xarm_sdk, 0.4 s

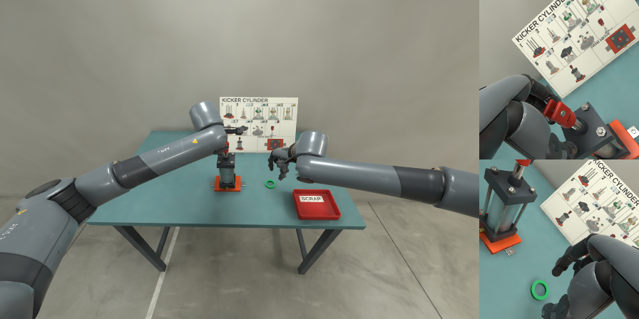R 593 -144 157, 0 0 -100, 94 33 0, 24, tips 17 18 123, 26 74 125, 6 44 74, -13 40 67. L 647 69 221, 1 0 -100, -100 3 -1, 38, tips 17 -21 124, 26 -78 125, 6 -73 125, -15 -72 121. Base. Head 0 42. Camera 135 0 634, 74 0 -67, 0 -100 0
right.set_servo_cartesian([592.8, -144.0, 157.3, -179.8, -0.3, 109.2])
right.set_gripper_position(211)
right.move_thumb(16.9, 18.3, 123.2)
right.move_index(26.0, 73.7, 125.1)
right.move_middle(5.6, 43.6, 74.5)
right.move_ring(-13.1, 40.4, 66.5)
left.set_servo_cartesian([646.9, 68.7, 220.6, -179.4, 0.0, -91.4])
left.set_gripper_position(338)
left.move_thumb(16.6, -21.1, 123.8)
left.move_index(26.4, -78.2, 125.3)
left.move_middle(5.6, -73.4, 124.7)
left.move_ring(-14.8, -72.1, 120.6)
base.move(0.0, 0.0, 0.0)
head.move(0.0, 42.0)

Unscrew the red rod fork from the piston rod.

right.set_servo_cartesian([591.3, -144.8, 157.6, -179.9, -0.3, 109.2])
right.set_gripper_position(212)
right.move_thumb(16.7, 17.5, 123.1)
right.move_index(25.8, 73.7, 125.1)
right.move_middle(5.6, 43.4, 74.7)
right.move_ring(-13.1, 40.4, 66.6)
left.set_servo_cartesian([659.5, 61.1, 222.6, -179.7, 0.2, -91.3])
left.set_gripper_position(307)
left.move_thumb(16.4, -21.2, 123.8)
left.move_index(25.6, -71.4, 124.5)
left.move_middle(5.6, -73.2, 124.3)
left.move_ring(-14.8, -72.7, 121.1)
base.move(-0.3, 0.0, 0.1)
head.move(0.1, 42.0)
